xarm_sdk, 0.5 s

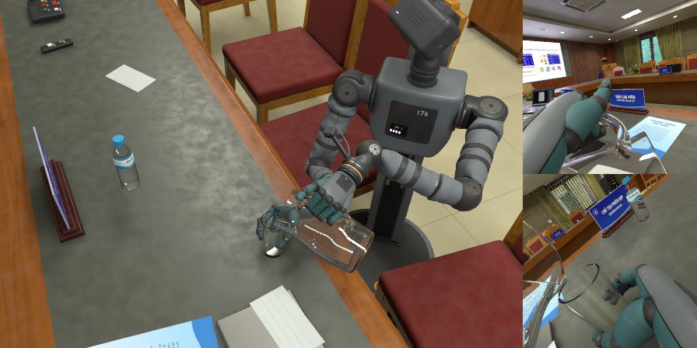R 519 -262 54, 92 -18 -34, -19 -98 0, 42, tips 15 12 124, 23 69 126, 8 70 126, -10 42 56, -22 42 51. L 564 -170 232, 54 -53 -65, -81 -14 -57, 0, tips 54 -100 78, 22 -39 59, 5 -41 53, -12 -43 55, -29 -45 61. Camera 1260 13 1101, -65 -26 -72, -36 93 -1
right.set_servo_cartesian([518.9, -261.5, 54.4, -179.9, -70.2, -10.9])
right.set_gripper_position(374)
right.move_thumb(14.7, 12.4, 123.8)
right.move_index(22.8, 68.8, 125.5)
right.move_middle(7.6, 70.2, 125.5)
right.move_ring(-9.8, 42.4, 55.9)
right.move_little(-22.1, 41.7, 51.1)
left.set_servo_cartesian([564.2, -170.3, 231.7, -139.2, -30.1, -103.9])
left.set_gripper_position(0)
left.move_thumb(54.1, -100.1, 77.7)
left.move_index(21.9, -38.6, 59.1)
left.move_middle(4.8, -41.5, 53.0)
left.move_ring(-11.9, -43.1, 55.0)
left.move_little(-28.7, -45.3, 60.5)

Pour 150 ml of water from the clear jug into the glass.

right.set_servo_cartesian([518.6, -261.5, 53.4, -179.4, -70.0, -11.3])
right.set_gripper_position(243)
right.move_thumb(19.2, 51.3, 113.8)
right.move_index(20.3, 45.1, 116.7)
right.move_middle(5.5, 46.5, 114.7)
right.move_ring(-10.0, 41.9, 56.3)
right.move_little(-21.8, 41.7, 51.1)
left.set_servo_cartesian([562.2, -173.1, 237.3, -140.7, -25.6, -103.2])
left.move_thumb(54.7, -100.4, 77.8)
left.move_index(22.8, -40.1, 58.8)
left.move_middle(4.9, -44.4, 53.2)
left.move_ring(-12.1, -45.5, 52.5)
left.move_little(-28.9, -45.7, 60.4)
